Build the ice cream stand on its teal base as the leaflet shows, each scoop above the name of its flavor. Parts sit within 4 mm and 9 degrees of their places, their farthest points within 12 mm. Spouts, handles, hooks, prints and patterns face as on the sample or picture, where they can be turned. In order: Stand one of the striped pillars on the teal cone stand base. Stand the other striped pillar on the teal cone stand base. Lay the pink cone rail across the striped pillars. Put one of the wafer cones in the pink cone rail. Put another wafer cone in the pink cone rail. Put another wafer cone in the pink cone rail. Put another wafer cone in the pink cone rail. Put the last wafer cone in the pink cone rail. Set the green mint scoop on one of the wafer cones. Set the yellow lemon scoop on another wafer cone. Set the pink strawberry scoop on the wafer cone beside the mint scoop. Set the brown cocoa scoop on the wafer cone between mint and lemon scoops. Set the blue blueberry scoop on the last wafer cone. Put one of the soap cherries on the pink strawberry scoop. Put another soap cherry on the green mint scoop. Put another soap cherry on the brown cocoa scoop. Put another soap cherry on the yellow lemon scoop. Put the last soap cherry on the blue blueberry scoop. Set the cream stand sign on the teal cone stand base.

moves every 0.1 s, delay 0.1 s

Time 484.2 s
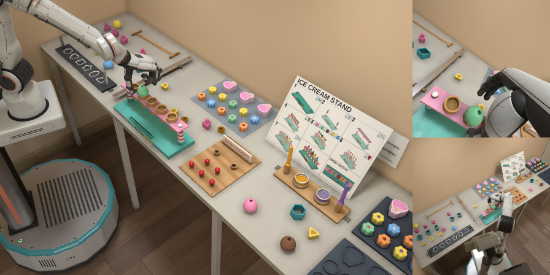C545 R428756589498600503575499566084t522514677i534619678m509619678r486557594l469556583e317645574

R484498550500497500500
R483502552501497500500
R483503552501497500500
R483504553501498500500
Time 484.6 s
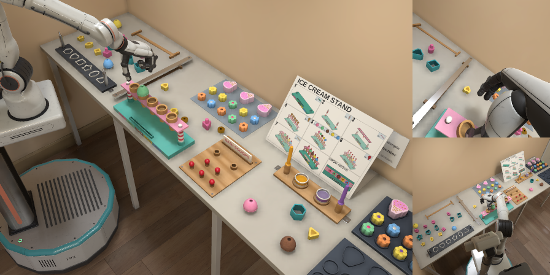C545 R422754609498600502572500569084t522514677i534619678m509619678r486557594l470555584e310645576

R483505552501498500500
R483505552501497499500
R483505552501497499500
R483505552501497500500
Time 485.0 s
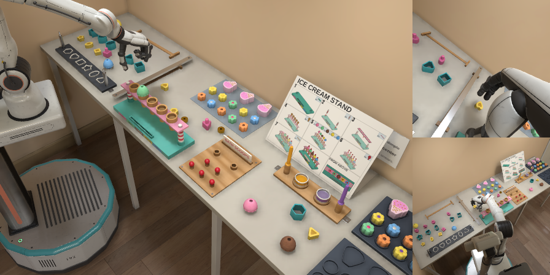C545 R414756632498600501569500572084t522514677i534619678m509619678r486557594l470555584e308645577

R484505551
R483505552501498500500
R483505552502497500500
R483505552502497499500
